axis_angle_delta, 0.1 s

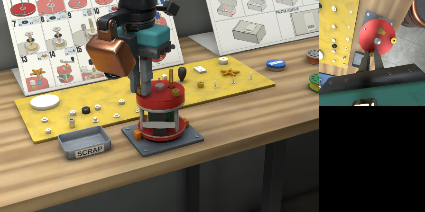R 597 338 118, 0 0 -100, -97 -24 0, 14. Base. Camera -62 898 515, 66 -60 -45, -69 -73 -3

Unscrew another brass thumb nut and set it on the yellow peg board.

position: 0.0 0.1 0.1; rotation: 0.00 0.00 1.00 39.0; gripper: 0.9
base: 0.0 0.0 0.0
